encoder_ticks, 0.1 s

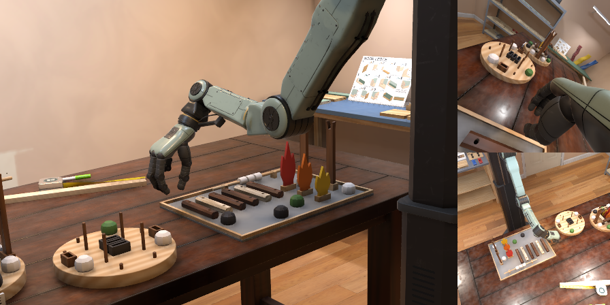R joints 8 31 67 37 -94 -81, 671 38 1003, 0 1 -100, 23 97 1, 28, tips 20 33 148, 30 81 150, 8 80 150, -13 48 79. Torso joints 831. Base. Camera -618 1059 1504, 70 -67 -25, -70 -71 -5
2145,2406,2810,2472,982,1123,28,20,33,148,30,81,150,8,80,150,-13,48,79,831,0,0,2048

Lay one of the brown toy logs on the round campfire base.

2190,2455,2702,2468,970,1013,31,20,30,149,30,81,150,8,81,150,-13,49,80,831,0,0,2048
